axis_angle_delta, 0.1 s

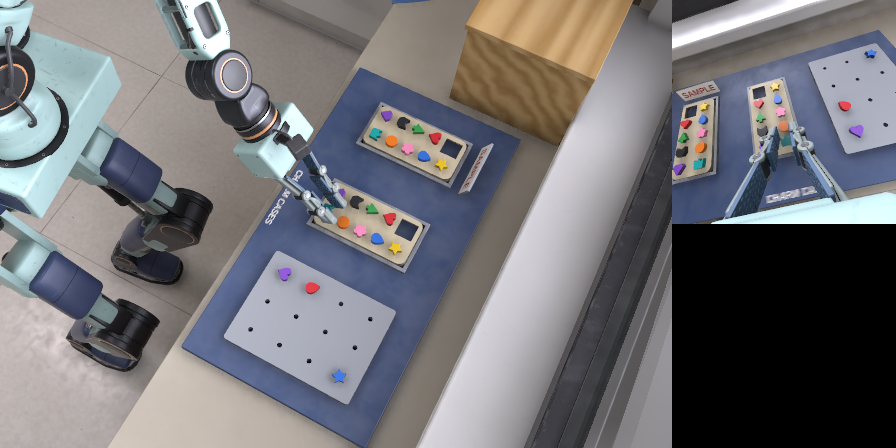R 506 71 65, 59 -8 -80, -14 -99 0, 19. Camera 672 -401 1098, -13 39 -91, 94 35 2

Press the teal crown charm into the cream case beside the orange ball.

position: 0.0 0.0 -0.4; gripper: 0.0
